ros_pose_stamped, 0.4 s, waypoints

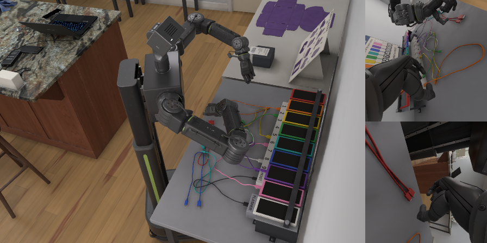R 262 40 53, 15 55 -82, -97 26 -1, 15, tips 14 20 91, 14 59 91, 5 37 62, -8 34 55, -18 33 50. L 473 181 141, 34 -6 -94, 18 98 0, 15, tips 14 -20 91, 14 -59 92, 6 -37 62, -8 -34 56, -17 -33 50. Base. Camera 199 -1282 1370, -5 70 -71, 99 -4 -11
right_pose: {position: {x: 0.2622, y: 0.0397, z: 0.0528}, orientation: {x: -0.583, y: 0.757, z: 0.178, w: 0.236}}
right_gripper: {position: 0.0153}
right_thumb: {thumb_x: 0.0142, thumb_y: 0.0200, thumb_z: 0.0906}
right_index: {index_x: 0.0140, index_y: 0.0590, index_z: 0.0913}
right_middle: {middle_x: 0.0050, middle_y: 0.0367, middle_z: 0.0623}
right_ring: {ring_x: -0.0079, ring_y: 0.0341, ring_z: 0.0554}
right_little: {little_x: -0.0182, little_y: 0.0330, little_z: 0.0503}
left_pose: {position: {x: 0.4729, y: 0.1812, z: 0.1409}, orientation: {x: 0.087, y: 0.980, z: -0.016, w: 0.176}}
left_gripper: {position: 0.0152}
left_thumb: {thumb_x: 0.0141, thumb_y: -0.0198, thumb_z: 0.0907}
left_index: {index_x: 0.0140, index_y: -0.0588, index_z: 0.0915}
left_middle: {middle_x: 0.0055, middle_y: -0.0365, middle_z: 0.0619}
left_ring: {ring_x: -0.0080, ring_y: -0.0336, ring_z: 0.0555}
left_little: {little_x: -0.0174, little_y: -0.0329, little_z: 0.0501}
base: {forward: 0.0000, left: 0.0000, turn_left: 0.000}

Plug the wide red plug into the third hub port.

right_pose: {position: {x: 0.2415, y: 0.0401, z: 0.0413}, orientation: {x: -0.628, y: 0.721, z: 0.193, w: 0.220}}
right_gripper: {position: 0.0161}
right_thumb: {thumb_x: 0.0137, thumb_y: 0.0192, thumb_z: 0.0905}
right_index: {index_x: 0.0139, index_y: 0.0589, index_z: 0.0913}
right_middle: {middle_x: 0.0049, middle_y: 0.0370, middle_z: 0.0622}
right_ring: {ring_x: -0.0079, ring_y: 0.0342, ring_z: 0.0553}
right_little: {little_x: -0.0181, little_y: 0.0330, little_z: 0.0504}
left_pose: {position: {x: 0.4730, y: 0.1815, z: 0.1408}, orientation: {x: 0.087, y: 0.980, z: -0.016, w: 0.176}}
left_gripper: {position: 0.0151}
left_thumb: {thumb_x: 0.0140, thumb_y: -0.0200, thumb_z: 0.0907}
left_index: {index_x: 0.0137, index_y: -0.0592, index_z: 0.0914}
left_middle: {middle_x: 0.0056, middle_y: -0.0365, middle_z: 0.0620}
left_ring: {ring_x: -0.0081, ring_y: -0.0337, ring_z: 0.0549}
left_little: {little_x: -0.0177, little_y: -0.0329, little_z: 0.0496}
